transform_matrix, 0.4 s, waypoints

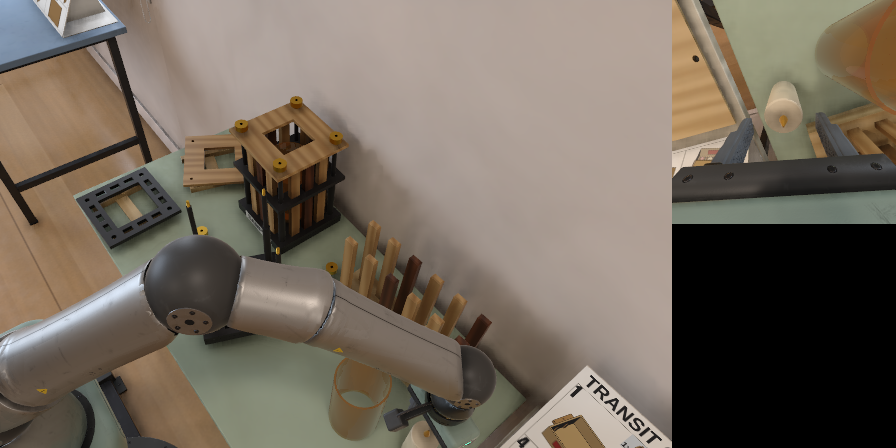R 534 -361 138, 0 0 -100, 20 98 0, 72. Base. Camera 214 -436 985, 42 46 -78, 78 -62 6
matrix: -0.980 0.198 -0.003 0.534 0.198 0.980 0.000 -0.361 0.003 0.000 -1.000 0.138; gripper: 0.072
base: 0.000 0.000 0.000

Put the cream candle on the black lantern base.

matrix: -0.980 0.198 -0.002 0.534 0.198 0.980 -0.001 -0.361 0.002 -0.001 -1.000 0.096
